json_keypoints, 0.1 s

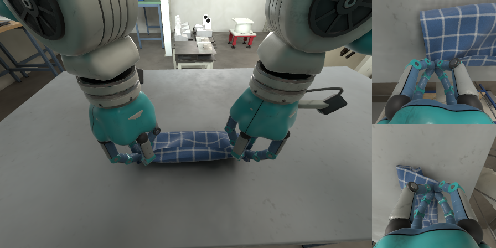R 322 -81 944, -1 1 -100, -78 63 1, 4, tips 0 -9 119, 8 0 119, 0 8 119, -5 0 118. L 295 107 944, -1 0 -100, 78 -62 -1, 2, tips 0 9 120, 5 0 118, 0 -6 119, -9 0 120. Base. Head 6 45. Camera 157 8 1168, 70 7 -71, 10 -99 0
{"right": {"points": [323.1, -82.4, 1064.5, 331.2, -88.6, 944.3, 312.7, -73.8, 944.7], "thumb": [0.0, -8.8, 119.4], "index": [8.4, 0.0, 119.2], "middle": [0.0, 8.3, 118.8], "ring": [-5.3, 0.0, 117.8]}, "left": {"points": [295.5, 107.0, 1064.5, 303.4, 100.6, 944.4, 286.1, 114.2, 944.6], "thumb": [0.0, 9.0, 120.3], "index": [4.6, 0.0, 118.0], "middle": [0.0, -6.4, 119.3], "ring": [-9.2, 0.0, 119.6]}, "base": [0.0, 0.0, 0.000], "head": [0.105, 0.784]}

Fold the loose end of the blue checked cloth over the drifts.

{"right": {"points": [315.0, -83.3, 1039.2, 321.6, -88.4, 919.1, 306.0, -75.9, 919.3], "thumb": [0.0, 8.3, 107.0], "index": [-17.7, 0.0, 98.8], "middle": [0.0, -16.5, 99.5], "ring": [17.3, 0.0, 99.6]}, "left": {"points": [286.4, 106.1, 1039.2, 293.4, 100.1, 919.2, 277.7, 112.5, 919.3], "thumb": [0.0, -10.3, 106.0], "index": [-18.9, 0.0, 97.8], "middle": [0.0, 19.4, 98.0], "ring": [17.2, 0.0, 98.2]}, "base": [-0.1, 0.0, 0.000]}
